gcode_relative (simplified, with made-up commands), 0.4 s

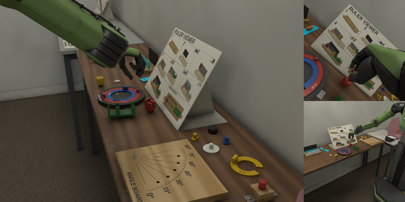R 384 -565 150, -1 -23 -97, 18 -96 23, 16, tips 15 31 124, 24 62 125, 6 62 126, -10 40 66. Base. Camera -698 -343 548, 88 -23 -42, -27 -96 -2

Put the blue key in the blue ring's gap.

G91 G1 X0.0 Y0.0 Z0.0 A0.0 B0.0 C0.0 S16.0
M100 (base) 0.2 0.0 -13.7
